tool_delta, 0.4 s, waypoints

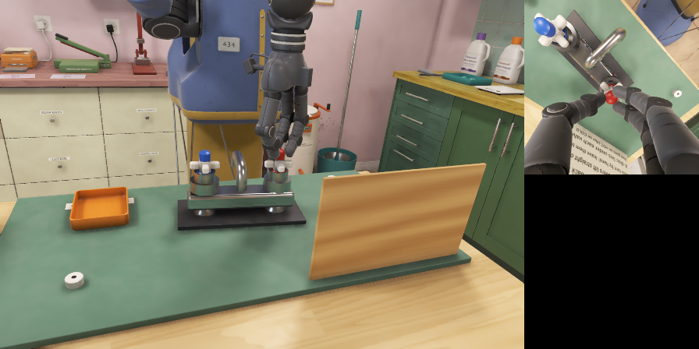R 50 249 691, 1 100 2, 55 -2 83, 10, tips 0 -21 176, 15 11 178, -15 13 178. Base. Camera 410, 3 41 91, 100 -6 0

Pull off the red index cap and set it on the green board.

R500499500500500500521t500490500i500516500m500514500 B500500500
